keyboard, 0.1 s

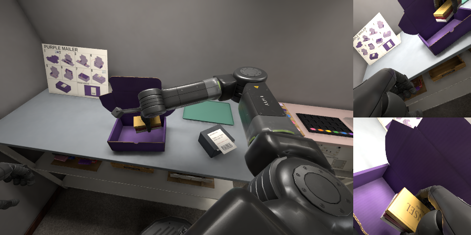R -109 443 390, 0 100 -1, -34 1 94, 52, tips 15 15 125, 21 82 125, 4 83 125, -13 83 122, -27 87 110. L -383 393 103, -1 100 0, 2 0 -100, 30, tips 15 -24 124, 21 -69 125, 4 -69 125, -12 -70 122, -27 -72 109. Base. Head -36 42. Camera 1345, 3 71 70, 100 -4 0

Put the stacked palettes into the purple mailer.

R> a10 f1 w2 e3 x15 L> a1
